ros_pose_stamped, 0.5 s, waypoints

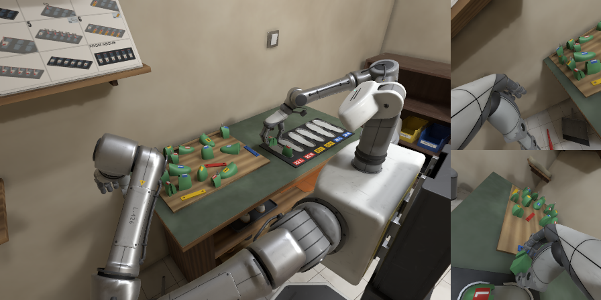R 548 -318 85, 1 -1 -100, 49 87 0, 38, tips 14 25 134, 26 78 135, 7 79 135, -11 47 60. L 520 429 249, 0 0 -100, -100 0 0, 104, tips 9 10 133, 25 -112 135, 7 -113 135, -11 -113 131. Base. Camera -76 597 761, 60 -58 -56, -70 -71 -3
right_pose: {position: {x: 0.5476, y: -0.3175, z: 0.0845}, orientation: {x: 0.253, y: 0.967, z: -0.003, w: 0.004}}
right_gripper: {position: 0.0376}
right_thumb: {thumb_x: 0.0143, thumb_y: 0.0247, thumb_z: 0.1339}
right_index: {index_x: 0.0259, index_y: 0.0783, index_z: 0.1353}
right_middle: {middle_x: 0.0072, middle_y: 0.0787, middle_z: 0.1351}
right_ring: {ring_x: -0.0109, ring_y: 0.0470, ring_z: 0.0600}
left_pose: {position: {x: 0.5204, y: 0.4293, z: 0.2494}, orientation: {x: 0.707, y: -0.707, z: 0.000, w: 0.001}}
left_gripper: {position: 0.1037}
left_thumb: {thumb_x: 0.0088, thumb_y: 0.0099, thumb_z: 0.1331}
left_index: {index_x: 0.0249, index_y: -0.1125, index_z: 0.1348}
left_middle: {middle_x: 0.0065, middle_y: -0.1126, middle_z: 0.1353}
left_ring: {ring_x: -0.0114, ring_y: -0.1133, ring_z: 0.1313}
base: {forward: 0.0000, left: 0.0000, turn_left: 0.000}

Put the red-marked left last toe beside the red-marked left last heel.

right_pose: {position: {x: 0.5425, y: -0.3678, z: 0.0579}, orientation: {x: 0.068, y: 0.998, z: -0.002, w: 0.001}}
right_gripper: {position: 0.0206}
right_thumb: {thumb_x: 0.0164, thumb_y: 0.0503, thumb_z: 0.1269}
right_index: {index_x: 0.0239, index_y: 0.0647, index_z: 0.1323}
right_middle: {middle_x: 0.0061, middle_y: 0.0650, middle_z: 0.1308}
right_ring: {ring_x: -0.0109, ring_y: 0.0465, ring_z: 0.0601}
left_pose: {position: {x: 0.5204, y: 0.4289, z: 0.2498}, orientation: {x: 0.707, y: -0.707, z: 0.000, w: 0.001}}
base: {forward: -0.0001, left: 0.0000, turn_left: 0.000}
